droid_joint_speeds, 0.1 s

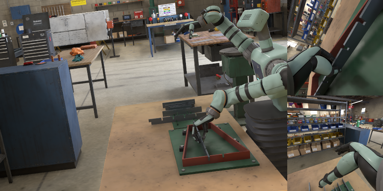R joints 146 62 -82 110 -134 102 -75, 504 -42 431, 54 51 -67, 75 -66 10, 81, tips 13 -10 103, 18 89 104, 3 90 105. L joints 20 101 -22 118 63 -58 69, 493 458 32, 8 25 -96, -99 -6 -9, 1, tips 12 -33 104, 17 -47 105, 3 -47 105. Torso joints 178. Base. Camera 587 1932 646, 8 -96 -25, -99 -5 -13

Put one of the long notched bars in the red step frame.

[0.00, 0.00, 0.00, 0.00, 0.00, 0.00, 0.00, 0.00, 0.000, 0.000, 0.000, 0.000, 0.000, 0.000, 0.000, 0.000, 0.000, 0.01, -0.07, -0.02, -0.02, -0.04, -0.03, -0.01, 1.00, 0.000, 0.000, 0.000, 0.000, 0.000, 0.000, 0.000, 0.000, 0.000, 0.000, 0.000, 0.000, 0.00]
